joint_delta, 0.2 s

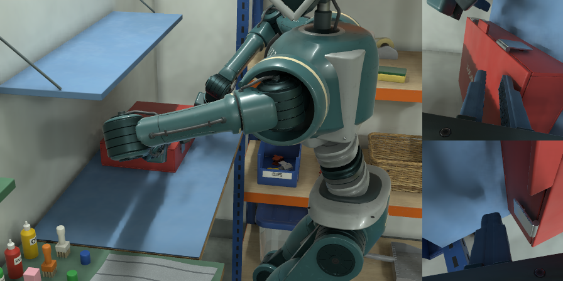R joints 93 49 -125 117 -135 85 -17, 440 -314 55, 36 -49 -79, 93 22 29, 0. L joints 78 30 -114 96 -140 -10 -58, 463 -67 99, 20 -92 -33, -6 33 -94, 17. Torso joints 381. Base. Camera -254 1274 799, 36 -83 -42, -92 -40 0

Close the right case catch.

R501501501501503499498500 L498500501501501506499501 B500500500
